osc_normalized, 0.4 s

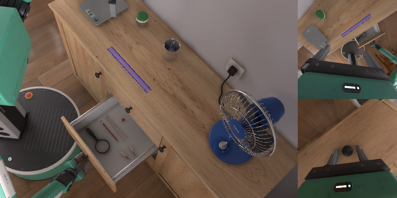R 370 -197 84, 31 77 -55, -61 61 51, 56. L 507 230 838, 0 0 -100, 0 -100 0, 110. Camera 654 -589 1714, 2 44 -90, 99 9 6

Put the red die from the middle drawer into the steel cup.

[-0.044, -0.158, 0.206, -0.094, 0.011, 0.021, -0.02, 0.000, 0.000, 0.000, 0.000, 0.000, 0.000, -1.00]
